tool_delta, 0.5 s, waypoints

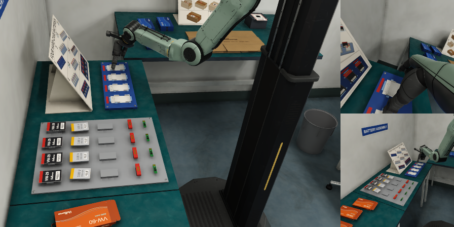R -203 855 1589, -30 95 -3, -10 0 100, 81, tips 19 -12 148, 20 124 149, 8 52 89, -13 48 80. Base. Camera 911, 6 59 81, 100 -9 0

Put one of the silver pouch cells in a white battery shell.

R497410503500500500477t500514501i499481501m500500500r500500500 B500500500
